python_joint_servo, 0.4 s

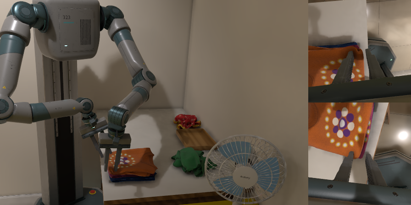R joints 29 30 -82 115 21 -70 111, 397 -19 849, 24 30 -92, -42 -82 -38, 32. L joints 48 0 -77 65 56 -86 34, 527 -81 851, -16 -2 -99, -46 -88 9, 32. Torso joints 938. Base. Camera 1459 -748 1539, -68 66 -32, 68 73 5
right.servo_j([0.510, 0.524, -1.424, 2.013, 0.374, -1.227, 1.938])
right.gripper.move(0.032)
left.servo_j([0.841, 0.001, -1.344, 1.139, 0.974, -1.504, 0.600])
left.gripper.move(0.032)
torso.move(0.938)
base.move(0.000, 0.000, 0.000)

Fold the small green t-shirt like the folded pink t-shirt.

right.servo_j([0.514, 0.548, -1.434, 2.041, 0.373, -1.228, 1.951])
left.servo_j([0.841, -0.009, -1.347, 1.157, 0.967, -1.517, 0.625])
